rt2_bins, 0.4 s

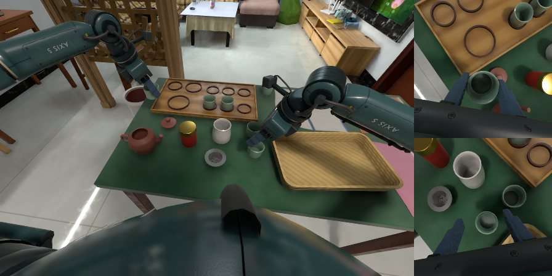R 448 -90 90, 21 36 -91, 86 -50 0, 70. L 569 263 128, 24 -24 -94, -71 -71 1, 50. Base. Head 8 50. Camera 106 11 459, 64 9 -77, 14 -99 0

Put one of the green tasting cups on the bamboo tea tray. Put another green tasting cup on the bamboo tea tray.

0 127 128 122 128 128 128 92 129 127 129 128 128 128 145 128 128 128 128 128
